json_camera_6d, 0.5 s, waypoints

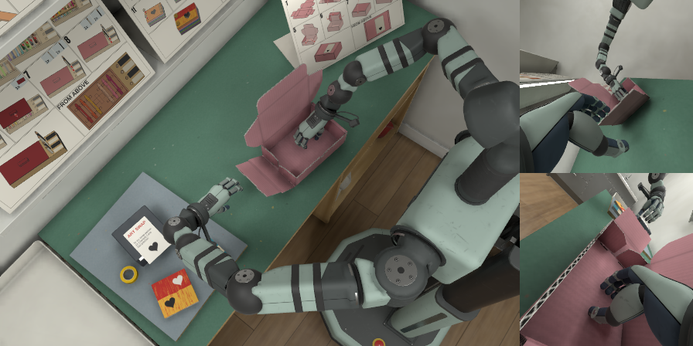R 157 -98 1459, 4 40 92, -84 51 -19, 33, tips 12 16 104, 18 62 105, 3 62 105, -11 62 102. L -75 68 1300, 41 -2 91, -52 81 25, 54, tips 13 -6 104, 18 -72 105, 3 -72 105, -11 -73 103. Base. Camera 2119, -4 -40 -92
{"right": {"position": [0.157, -0.098, 1.459], "rotation": [0.543, 0.761, -0.355, -0.839, 0.512, -0.185], "gripper": 0.033, "thumb": [0.012, 0.016, 0.104], "index": [0.018, 0.062, 0.105], "middle": [0.003, 0.062, 0.105], "ring": [-0.011, 0.062, 0.102]}, "left": {"position": [-0.075, 0.068, 1.300], "rotation": [0.750, 0.579, -0.319, -0.522, 0.815, 0.252], "gripper": 0.054, "thumb": [0.013, -0.006, 0.104], "index": [0.018, -0.072, 0.105], "middle": [0.003, -0.072, 0.105], "ring": [-0.011, -0.073, 0.103]}, "base": [0.000, 0.000, 0.000]}

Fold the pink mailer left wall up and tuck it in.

{"right": {"position": [0.160, -0.093, 1.472], "rotation": [0.542, 0.761, -0.356, -0.838, 0.521, -0.161], "gripper": 0.036, "thumb": [0.014, 0.018, 0.105], "index": [0.018, 0.070, 0.106], "middle": [0.002, 0.064, 0.106], "ring": [-0.011, 0.062, 0.102]}, "left": {"position": [-0.051, 0.077, 1.339], "rotation": [0.683, 0.657, -0.319, -0.568, 0.753, 0.334], "gripper": 0.046, "thumb": [0.013, -0.009, 0.105], "index": [0.018, -0.070, 0.105], "middle": [0.003, -0.069, 0.105], "ring": [-0.011, -0.070, 0.103]}, "base": [0.000, 0.000, 0.000]}
